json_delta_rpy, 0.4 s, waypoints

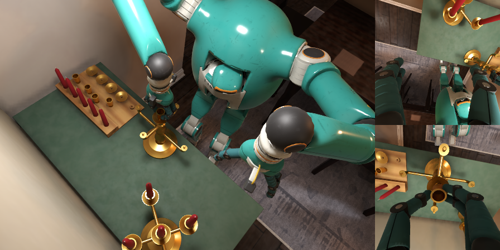R 377 -117 266, -2 0 -100, -2 100 0, 20, tips 0 -19 145, 12 18 147, -12 19 146. L 489 208 442, 0 0 -100, 0 -100 0, 126, tips 0 75 145, 12 -74 147, -12 -74 147. Base. Camera 746 138 1014, -44 -17 -88, -52 85 10

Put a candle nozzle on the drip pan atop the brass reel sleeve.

{"right": {"position": {"x": 2.8, "y": -0.7, "z": 0.0}, "rotation": {"roll": 0.7, "pitch": 0.0, "yaw": 35.4}, "grip": 0.21, "thumb": {"thumb_x": 0.0, "thumb_y": -4.0, "thumb_z": 0.4}, "index": {"index_x": 0.0, "index_y": 4.0, "index_z": 0.3}, "middle": {"middle_x": 0.0, "middle_y": 3.6, "middle_z": 0.1}}, "left": {"position": {"x": 1.0, "y": -0.7, "z": 0.1}}, "base": {"forward": 0.1, "left": -0.1, "turn_left": 0.0}}
